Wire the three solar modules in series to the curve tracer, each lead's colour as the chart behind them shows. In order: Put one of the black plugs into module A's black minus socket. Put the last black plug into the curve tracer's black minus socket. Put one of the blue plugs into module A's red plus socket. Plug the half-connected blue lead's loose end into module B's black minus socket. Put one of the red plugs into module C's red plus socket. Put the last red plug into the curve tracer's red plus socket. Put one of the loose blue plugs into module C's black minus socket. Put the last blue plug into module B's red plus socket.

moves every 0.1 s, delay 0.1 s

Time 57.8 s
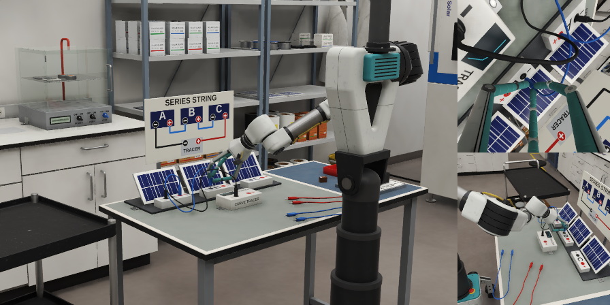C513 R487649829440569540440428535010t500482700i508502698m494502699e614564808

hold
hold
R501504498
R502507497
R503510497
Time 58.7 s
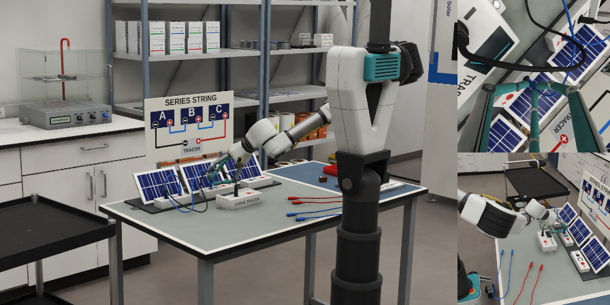C513 R487651828439568540441427535012t500482700i509506699m494506699e615567807

R505518497i485492495m515488494
R505520497i486490495m515486494
R505522497i486491495m515488494
R504519497
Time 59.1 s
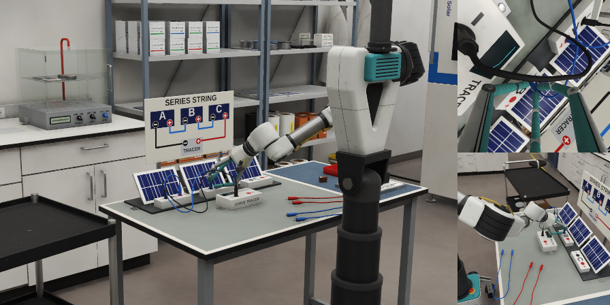C513 R488654828438567541442426534017t500482700i508510699m493511700e616570806

R503518497
Re497501499
hold
hold
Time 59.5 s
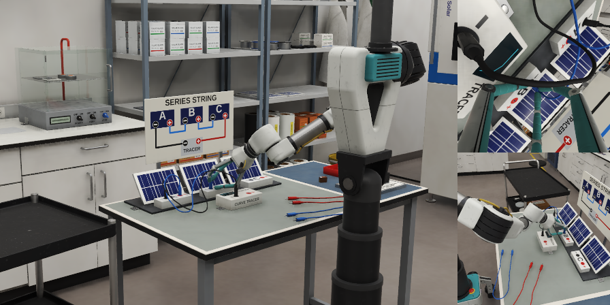C513 R489655827438567541443425534021t500482700i507514699m493515700e616570805

hold
R499505500
R496496502
R494490503
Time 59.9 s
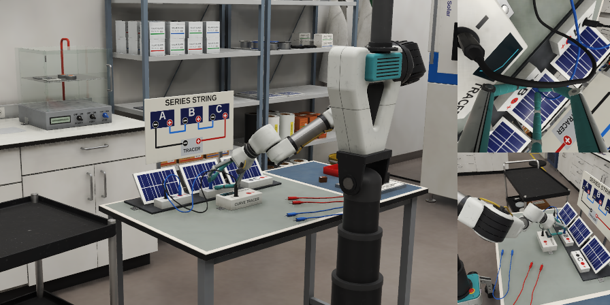C513 R489654828438567541442426534019t500482700i508513699m493513700e615569806

R495488502
R497491500
Ri486499496m515496495
Ri486502496m514500495
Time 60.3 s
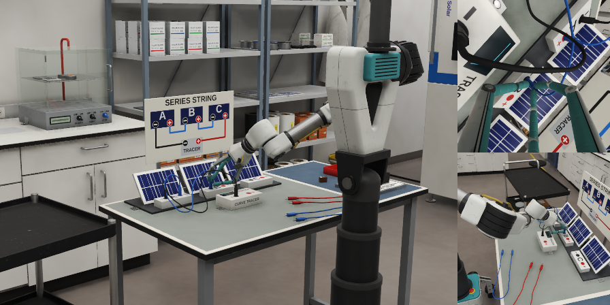C513 R487652829440569540441427535009t500482700i508502698m494502699e614566807

hold
R500496499i487502496
Rt500502500i506506501m492506500
Rt500501500i509509501m489508500
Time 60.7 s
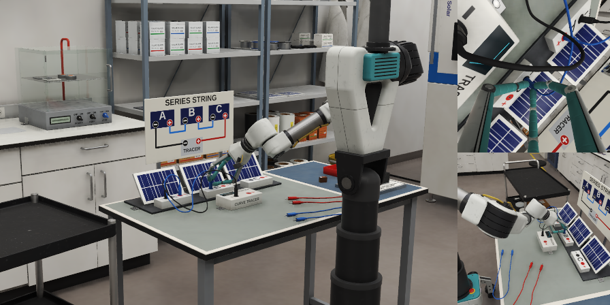C513 R487651829440569540441428535010t500482700i509503699m493503699e614566807

Ri509509501m488509500
R501499498t500499500i505503500m495504500
R502497497i500499500m501500500
R507491494499500498500i498498500
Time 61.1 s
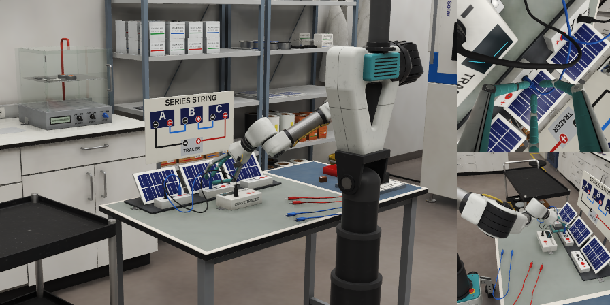C513 R487651829440569540441427535026t500483700i517511699m483511699e614566807

R512484491498500497500m502498500
R519474487495501495500e512472509
R527469485493503493500
R532471487488508495500
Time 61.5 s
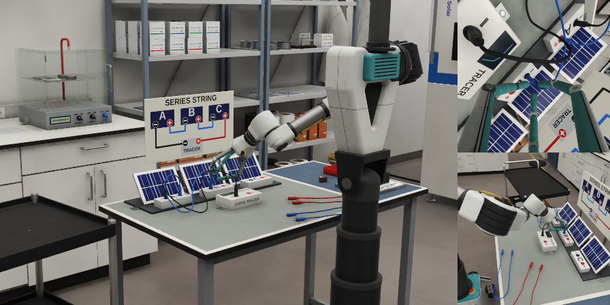C513 R492645826442572538438431538022t500482700i515509699m485509699e617561808

R536480491483513497500
R538489497479519500500
R538494501477523502500
R539498503476525504500e535492499
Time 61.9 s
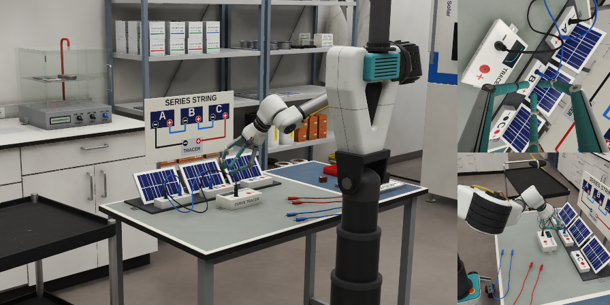C513 R505639823450581531445443561022t500482700i515509699m485509699e626553811

R539499503476526505500
R539499504475526505500
R540500504475526504500
R540499505475525504500
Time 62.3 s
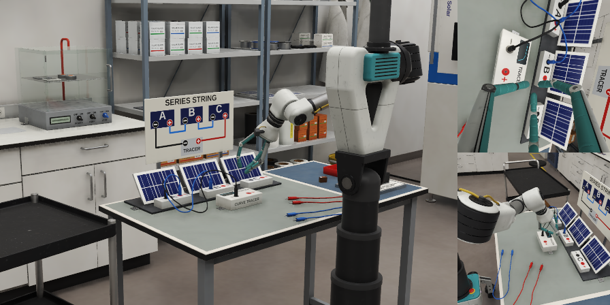C513 R521640824454586520475466591022t500482700i515509699m485509699e642550809

R540499504476525505500
R540500505476526505500
R540502504476526505500
R540503504475526504500
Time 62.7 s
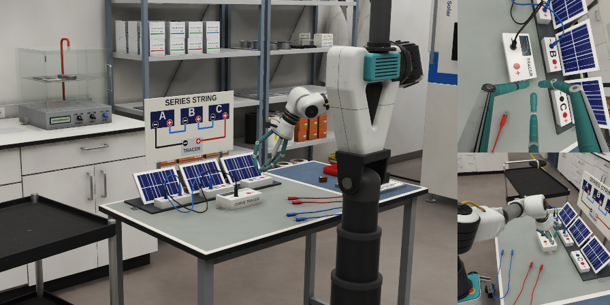C513 R533640825453588510503490599022t500482700i515509699m485509699e652549807

R540505504475525504500
R540507504475525505500
R541509504476526505500
R542510504476526504500
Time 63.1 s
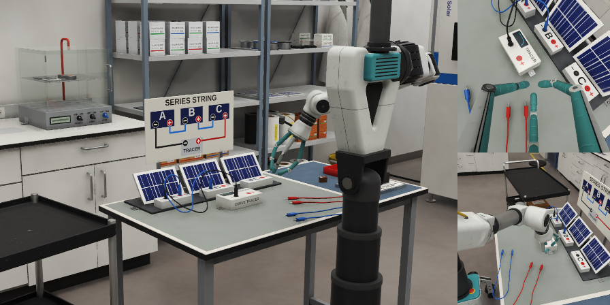C513 R547642826449586498533521592022t500482700i515509699m485509699e664547802

R542510504476526504500
R541511503475525504500
R541510503475525505500
R541510503476526505500
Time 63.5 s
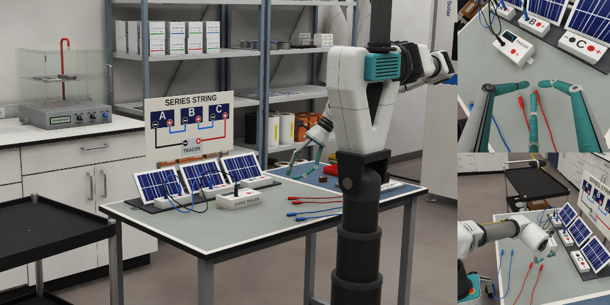C513 R561646828443581490556548568022t500482700i515509699m485509699e674545797

R540510503476526505500
R538509502478524504500
R533508502480521504500
R526506500484516503500
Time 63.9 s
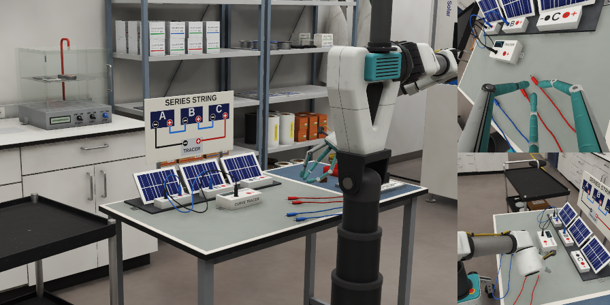C513 R576650829434574487569567528022t500482700i515509699m485509699e683542792

R519504499488511502500
R510502499493506501500
R504500499497503500500
hold
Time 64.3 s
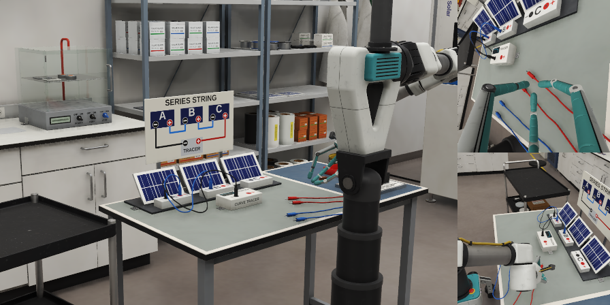C513 R580651829431571486569571514022t500482700i515509699m485509699e684542791

R500498498
hold
R499499498
R494504497
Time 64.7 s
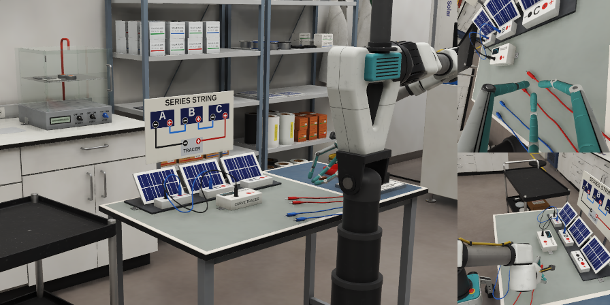C513 R580651829431571486570571513022t500482700i515509699m485509699e684542791

R487510495
R477519492
R470525490500499500500e474513517
R469528490
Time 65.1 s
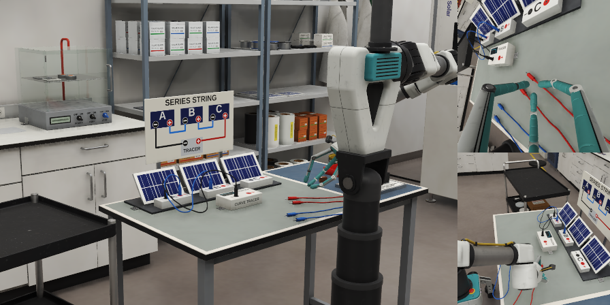C513 R575656828431571486570571513022t500482700i515509699m485509699e681544793

R472525492
R480521494
R486515495
R492510497
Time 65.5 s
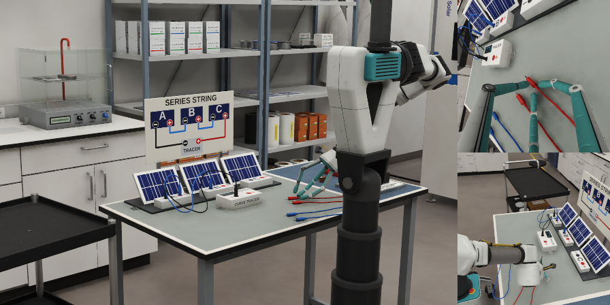C513 R566665826431571485569571514022t500482700i515509699m485509699e672549798

R494506496
R497504497
R498503497i502505502m498505502
Ri502506502
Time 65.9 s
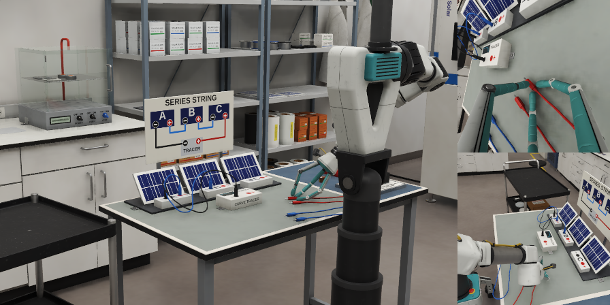C513 R565667826431571486569571514017t500482700i513504698m487504698e669551799

Ri503508503m497507503
Rm497508503
Ri483494496m516495496
Ri479493494m521493494
Ri482494495m518494495
Ri487501497m514501497
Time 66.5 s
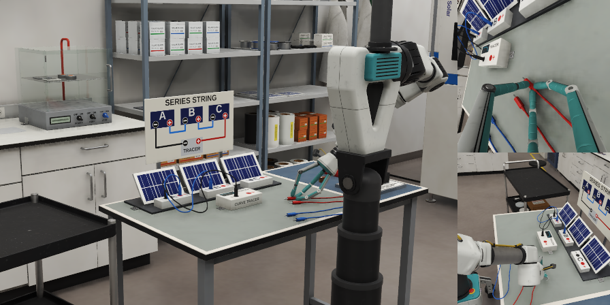C513 R565667826431571486569571514009t500482700i507500697m492501697e669551799

hold
Rt500502499m513502497
Rt500503499
hold
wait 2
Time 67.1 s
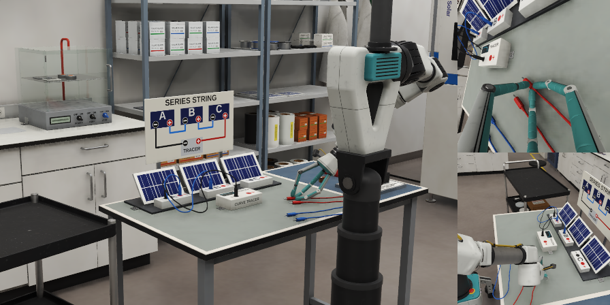C513 R565667826431571486569571514008t500483699i507500698m492500698e669551799

R500495498
R499489499
R497477502
R496466505
R495462506
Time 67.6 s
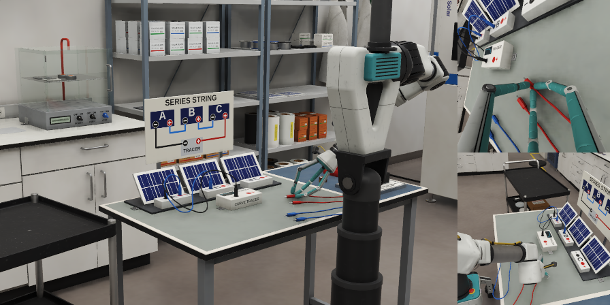C513 R564663826431571486569571514008t500484699i507502699m492503699e670550799

R495465506
R496477504
hold
hold
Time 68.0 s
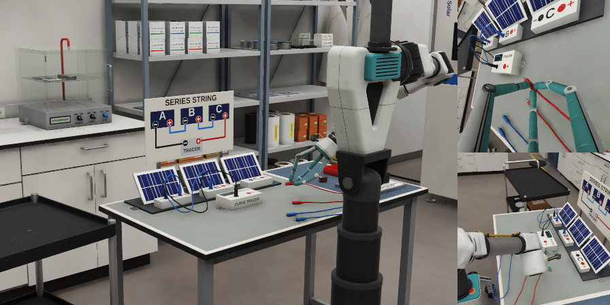C513 R563653829431571486569571514008t500484699i507502699m492503699e674546798

R500497498
hold
R499497498502499500500
R496495503507494498500
R492492508513489495500
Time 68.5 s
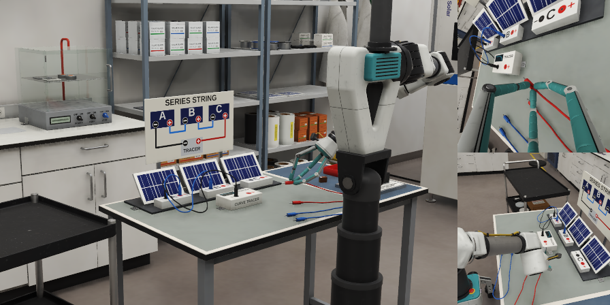C513 R563652829431571486569571514008t500484699i507502699m492503699e674545797

R487489513519483492500
R484486515523479491500
R483485516525477490500
R484485517526477490500e482495510
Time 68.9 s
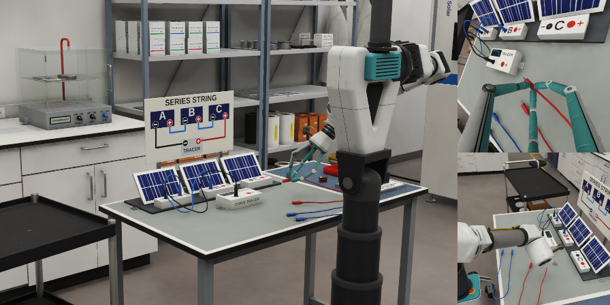C513 R559650833439578489569560540008t500484699i507502699m492503699e671545799

R484485517526477490500
R484485517527477490500
R484486517527476490500
R484487517526476490500
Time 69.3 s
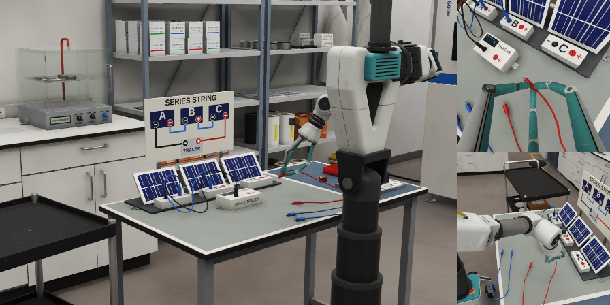C513 R555646840451587499559534573008t500484699i507502699m492503699e665543803

R484488516526476490500
R484489516526477491500
R485491516526477491500
R485493516526477491500
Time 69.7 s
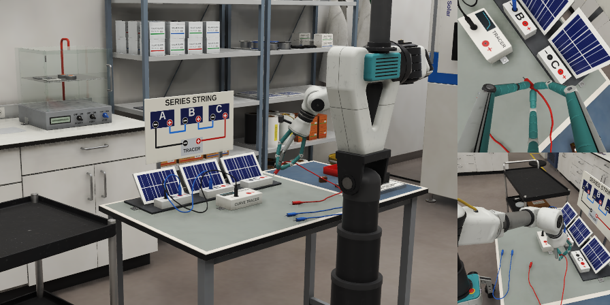C513 R550643848460591514537502593008t500484699i507502699m492503699e659543805

R486494515526477490500e485502505
R486495515526476490500e485500505
R486494516526476490500e487501504
R486496516526476490500
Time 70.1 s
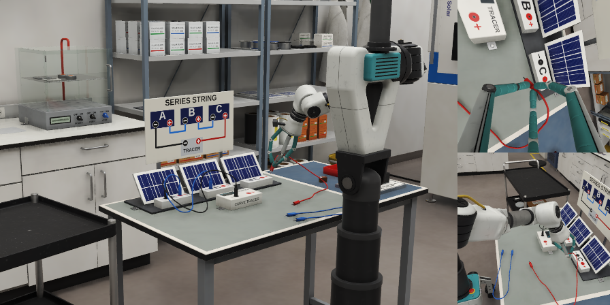C513 R545641855464588531508470595008t500484699i507502699m492503699e653544807

R486496516526477491500
R487497516526477491500
R488499515524479491500
R489503514521481492500
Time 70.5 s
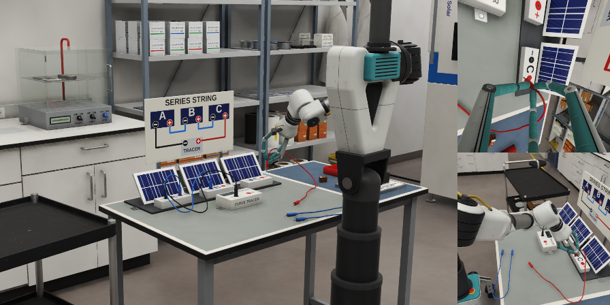C513 R540639863463579549473441576008t500484699i507502699m492503699e648546808

R491509511514487495500
R494514507508493498500
R496514504
R498511502
